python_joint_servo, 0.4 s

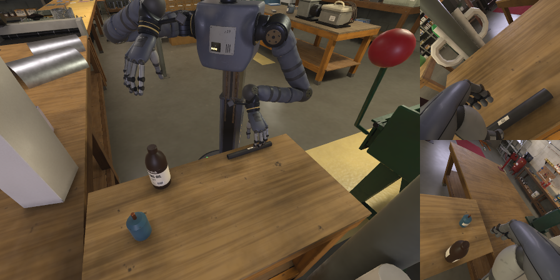R joints 93 28 -70 102 -119 98 -114, 567 -74 417, 0 0 -100, 100 0 0, 96, tips 15 -12 123, 21 106 124, 4 106 125, -13 107 122, -28 104 102. L joints -13 34 -32 137 -18 -101 83, 329 239 77, 4 -2 -100, -73 -69 -2, 53, tips 15 -13 124, 21 -80 126, 4 -80 126, -13 -81 121, -27 -83 109. Torso joints 861. Camera 1035 340 699, -68 -31 -67, -40 92 -2
right.servo_j([1.615, 0.489, -1.217, 1.772, -2.079, 1.706, -1.990])
right.gripper.move(0.096)
right.move_thumb(0.015, -0.012, 0.123)
right.move_index(0.021, 0.106, 0.124)
right.move_middle(0.004, 0.106, 0.125)
right.move_ring(-0.013, 0.107, 0.122)
right.move_little(-0.028, 0.104, 0.102)
left.servo_j([-0.226, 0.595, -0.564, 2.392, -0.317, -1.756, 1.440])
left.gripper.move(0.053)
left.move_thumb(0.015, -0.013, 0.124)
left.move_index(0.021, -0.080, 0.126)
left.move_middle(0.004, -0.080, 0.126)
left.move_ring(-0.013, -0.081, 0.121)
left.move_little(-0.027, -0.083, 0.109)
torso.move(0.861)

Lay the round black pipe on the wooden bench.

right.servo_j([1.615, 0.489, -1.217, 1.772, -2.078, 1.707, -1.990])
left.servo_j([-0.171, 0.578, -0.537, 2.491, -0.285, -1.889, 1.365])
left.move_thumb(0.015, -0.012, 0.124)
left.move_index(0.021, -0.081, 0.126)
left.move_middle(0.004, -0.081, 0.126)
